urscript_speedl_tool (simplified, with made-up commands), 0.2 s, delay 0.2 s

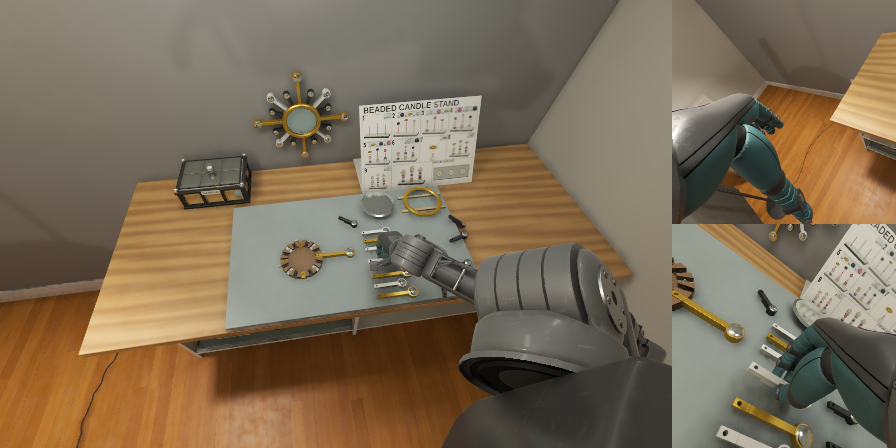R 138 751 424, -1 100 0, -11 0 99, 6, tips 15 36 124, 24 56 125, 6 57 125, -10 41 59. L -404 373 -37, 0 100 0, 93 0 -38, 96, tips 15 12 123, 21 -106 124, 4 -106 125, -13 -107 122. Base. Head -68 54. Camera 815, 0 81 59, 100 0 0

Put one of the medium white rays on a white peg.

right: speedl(in_tool([0.277, -0.077, -0.006, 0.28, -0.06, 1.25]), a=5)
right: rq_move(255)
right: set_thumb([0.000, 0.000, 0.000])
right: set_index([0.000, 0.000, 0.000])
right: set_middle([0.000, 0.000, 0.000])
right: set_ring([-0.005, 0.004, -0.003])
left: speedl(in_tool([0.000, 0.000, 0.000, 0.00, 0.00, 0.00]), a=5)
left: rq_move(0)
left: set_thumb([0.000, 0.000, 0.000])
left: set_index([0.000, 0.000, 0.000])
left: set_middle([0.000, 0.000, 0.000])
left: set_ring([0.000, 0.000, 0.000])
set_base([0.000, 0.000, 0.00])
set_head([0.00, 0.00])
